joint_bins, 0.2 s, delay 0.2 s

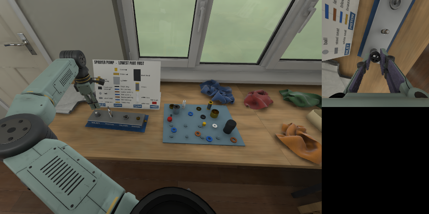R joints -81 101 91 65 80 95 78, 650 474 860, 0 -1 -100, -88 -47 1, 24. Torso joints 587. Base. Camera 236 18 1321, 70 16 -69, 22 -98 0

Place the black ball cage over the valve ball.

128 126 129 127 129 126 129 28 128 128 128 128
